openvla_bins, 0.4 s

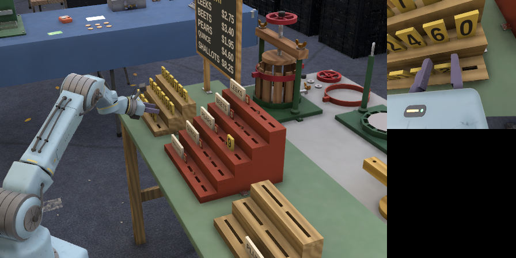R -146 -70 1836, 88 14 46, 36 44 -82, 39. Base. Camera 893, -3 -88 -48

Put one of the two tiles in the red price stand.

128 139 136 128 128 128 138 128 128 128
